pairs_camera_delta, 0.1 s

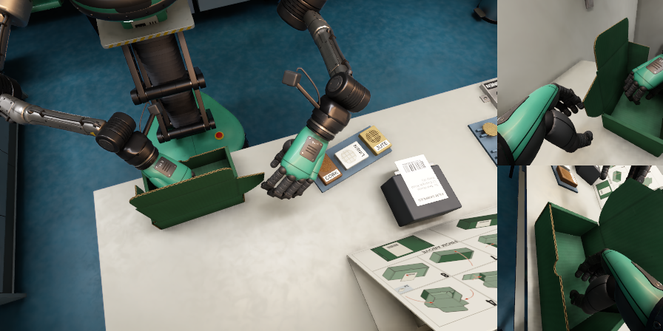R -165 59 723, -5 52 85, 93 34 -15, 25, tips 16 29 123, 21 68 125, 4 70 124, -13 72 121, -28 74 109. L 49 19 617, -43 38 82, 31 -80 52, 43, tips 15 -18 124, 21 -76 125, 4 -76 125, -12 -76 122, -28 -78 109. Base. Camera 1565, -2 -40 -92

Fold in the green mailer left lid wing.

R: position x=+0 y=+1 z=+3 rotation rx=+0.1 ry=+0.3 rz=-0.4 grip=+9 thumb thumb_x=-1 thumb_y=-7 thumb_z=+2 index index_x=+0 index_y=+3 index_z=+1 middle middle_x=+0 middle_y=+1 middle_z=+1 ring ring_x=+0 ring_y=+0 ring_z=+0 little little_x=+0 little_y=+0 little_z=+0 | L: position x=-3 y=+1 z=+0 rotation rx=-0.2 ry=-0.1 rz=-0.6 grip=+1 thumb thumb_x=+0 thumb_y=+0 thumb_z=+0 index index_x=+0 index_y=+0 index_z=+0 middle middle_x=+0 middle_y=+1 middle_z=+0 ring ring_x=+0 ring_y=+0 ring_z=+0 little little_x=+0 little_y=+0 little_z=+0
